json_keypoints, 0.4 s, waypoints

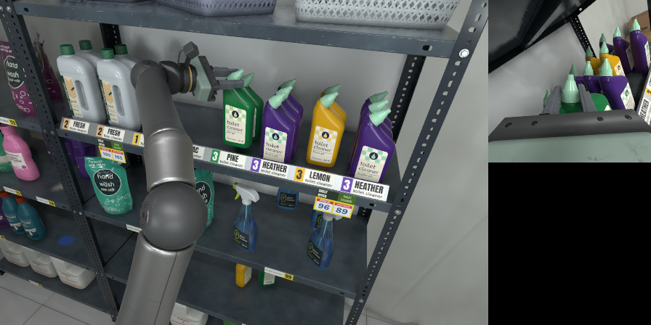R 582 -24 1000, 74 -67 -12, -64 -63 -45, 30. Base. Camera -145 -289 1240, 80 26 -54, 33 -94 3
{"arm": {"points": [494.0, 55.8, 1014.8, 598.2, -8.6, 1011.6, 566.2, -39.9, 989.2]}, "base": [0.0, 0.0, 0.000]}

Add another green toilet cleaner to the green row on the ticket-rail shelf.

{"arm": {"points": [548.4, 63.8, 980.3, 652.1, 0.4, 975.5, 627.2, -26.0, 957.4]}, "base": [0.0, 0.2, 0.000]}
